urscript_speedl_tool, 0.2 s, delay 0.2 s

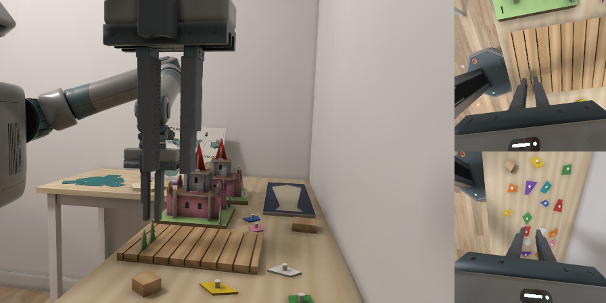R -61 51 370, 0 100 0, 98 0 -21, 30. L -177 253 830, 0 100 0, 99 0 -16, 18. Base. Camera 340, 0 11 99, 100 -3 0

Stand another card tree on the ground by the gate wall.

speedl(in_tool([0.000, 0.000, 0.000, 0.00, 0.00, 0.00]), a=5) # right
rq_move(195) # right
speedl(in_tool([0.002, -0.002, 0.070, 0.00, 0.00, 0.00]), a=5) # left
rq_move(220) # left
set_base([0.000, 0.000, 0.00])
